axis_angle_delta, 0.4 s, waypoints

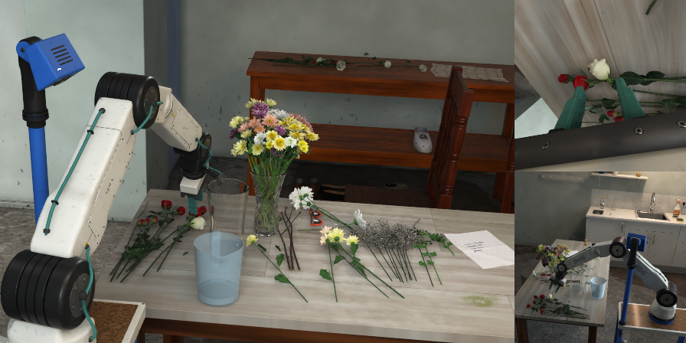R 373 756 97, -1 38 -93, -15 -92 -37, 43. Camera 707 -1250 1000, -8 93 -37, 99 10 3

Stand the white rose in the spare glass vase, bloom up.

position: 0.4 2.9 -6.8; rotation: 0.05 -0.07 -1.00 0.5
